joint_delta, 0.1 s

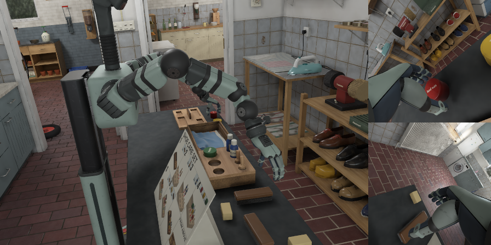R joints 128 28 12 80 52 -7 19, 563 -468 199, 0 0 -100, 40 -92 0, 76, tips 13 -5 105, 18 84 105, 3 84 105, -11 84 102. L joints 102 57 31 73 14 4 -50, 557 494 33, 0 0 -100, -97 -26 0, 65, tips 13 -1 104, 18 -78 106, 3 -79 106, -11 -79 103. Torso joints 769. Base. Camera 251 -1259 728, 6 92 -39, 99 -10 -8

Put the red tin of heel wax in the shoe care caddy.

R500500500500500500500501t500500500i500500500m500500500r500500500 L500500500500500500500493t500495500i500504500m500504500r500504500
